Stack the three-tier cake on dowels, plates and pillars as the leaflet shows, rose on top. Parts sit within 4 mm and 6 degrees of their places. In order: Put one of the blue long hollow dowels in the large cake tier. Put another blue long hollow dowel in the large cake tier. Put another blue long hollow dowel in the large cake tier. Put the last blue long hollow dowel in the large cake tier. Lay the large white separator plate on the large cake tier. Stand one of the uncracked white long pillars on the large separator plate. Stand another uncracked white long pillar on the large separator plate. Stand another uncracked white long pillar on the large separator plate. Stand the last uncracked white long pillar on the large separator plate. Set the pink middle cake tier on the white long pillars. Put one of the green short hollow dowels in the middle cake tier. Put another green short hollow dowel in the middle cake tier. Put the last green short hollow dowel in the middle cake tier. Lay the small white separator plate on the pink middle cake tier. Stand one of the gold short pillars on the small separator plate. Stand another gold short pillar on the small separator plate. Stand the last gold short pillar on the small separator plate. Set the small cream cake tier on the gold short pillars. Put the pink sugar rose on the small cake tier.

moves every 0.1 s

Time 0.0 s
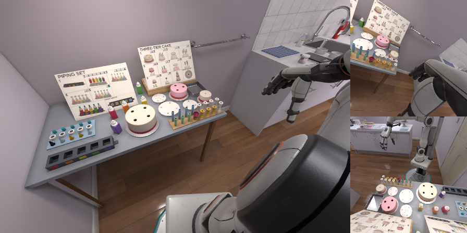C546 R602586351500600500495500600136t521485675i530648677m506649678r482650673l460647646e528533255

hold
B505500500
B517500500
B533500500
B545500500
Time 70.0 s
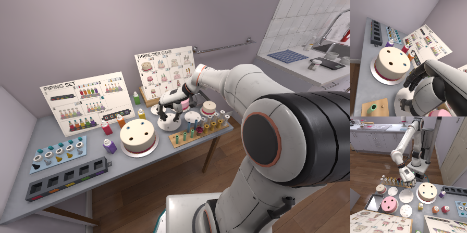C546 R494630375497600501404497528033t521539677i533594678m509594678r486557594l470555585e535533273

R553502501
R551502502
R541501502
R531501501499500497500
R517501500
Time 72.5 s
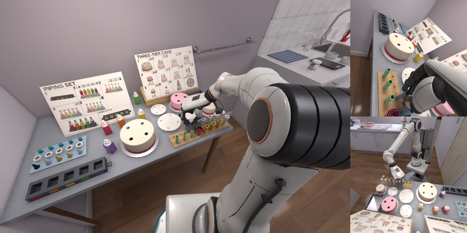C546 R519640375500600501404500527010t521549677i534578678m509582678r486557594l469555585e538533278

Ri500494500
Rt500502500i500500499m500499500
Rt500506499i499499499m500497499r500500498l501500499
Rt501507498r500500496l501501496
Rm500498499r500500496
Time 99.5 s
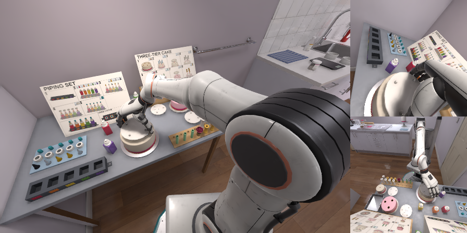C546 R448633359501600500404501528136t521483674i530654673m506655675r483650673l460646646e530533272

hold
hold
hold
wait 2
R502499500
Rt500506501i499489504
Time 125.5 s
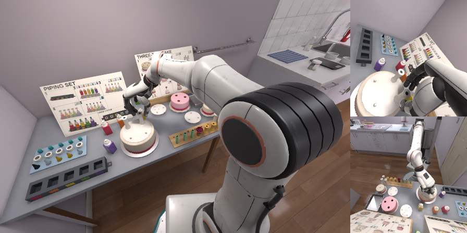C546 R453619373499600501404499527041t521535676i534597678m509598678r486560582l469558575e529533277

Rr500498509l501498507
R502492499i500501500r500499507l501499505
R503481499r500499506l500501504
R512474502500501500500l501500503
R527473505500503500500r500500502
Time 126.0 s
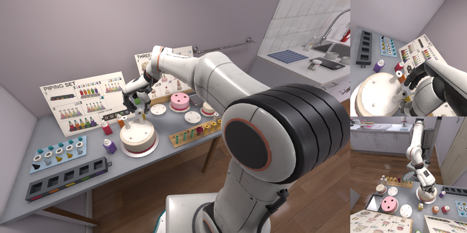C546 R454613373499600501404499528044t521533676i534599678m509599678r486557593l470556583e530533275

R541480508500504500500
R548492509500504500500
R551503510499504499500
R551509509499504499500
R551511509500505499500
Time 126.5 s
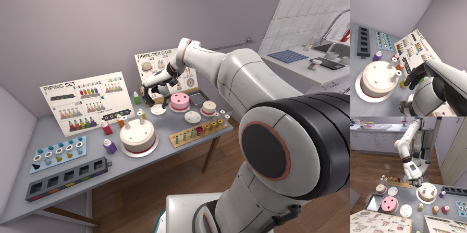C546 R479609379499600501406498535044t521533676i534599678m509599678r486557594l470556584e534532271

R551512509500505499500
R550511510499504499500
R550512510499504498500
R550512509500505498500
R551512509500505499500
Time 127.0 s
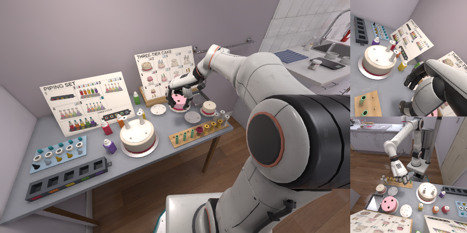C546 R504615383499600501410499543044t521533676i534599678m509599678r486557594l470556584e536532272

R550512509499504499500
R551512510499504499500
R550512510500505498500
R550512509500505498500
R550512509500504499500
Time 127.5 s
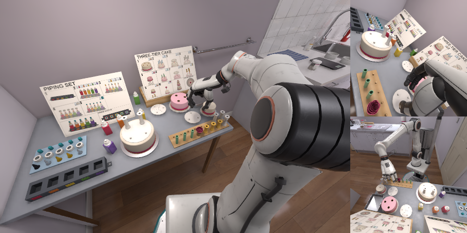C546 R534622389499600501414499551044t521533676i534599678m509599678r486557594l470556584e540534279

R550512509500504499500
R549513509500505499500
R548515509500505499500
R541517508500504499500
R528519505
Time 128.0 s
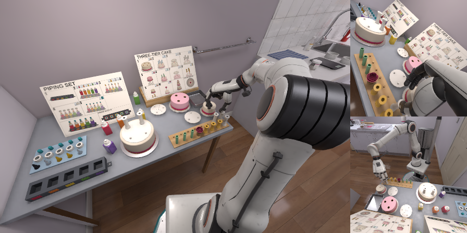C546 R559629394499600501419499558044t521533676i534599678m509599678r486557594l470556584e548537289

R514515502500501498500
R505507500
hold
hold
hold
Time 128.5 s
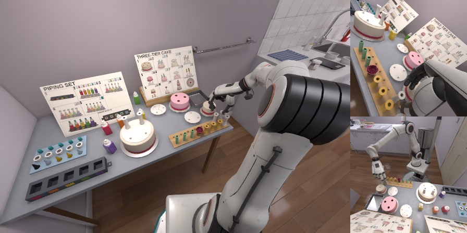C546 R563634395500600501419500559044t521533676i534599678m509599678r486557594l470556584e550538291

hold
R499500499
R498500499
R498499498
hold
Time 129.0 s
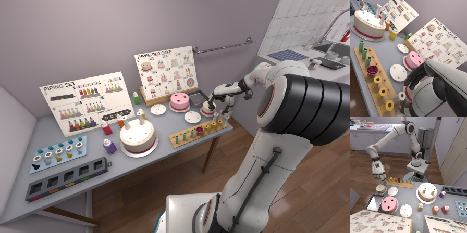C546 R562634394501600501419500559044t521533676i534599678m509599678r486557594l470556584e550538290

R500499499
hold
R500500500t500502500i500497500m500497500
R500506500500500501500i500499500m500499500
R501513500t500506499i500497499m500497499r500500498l500500499
R501517499t500503500i500498500m500498500r500499500l500500501
R500516499i500498500m500498500r500500499l500500499
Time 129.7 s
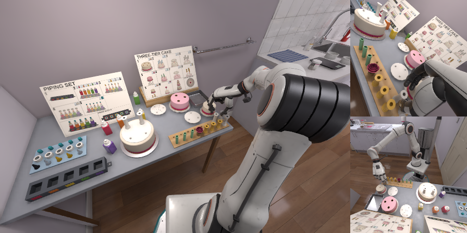C546 R563639395500600500419499559037t521538676i534596678m509597677r486557593l470556584e551539292

R500511499t500499501i500500501r500500501l500500501
R500506499t500505500i500495500m500494500
Rt500510500i500489500m500488500
Rt500512500i500488500m500488500
Rt500503499i500498499m500499499r500500499l501500499
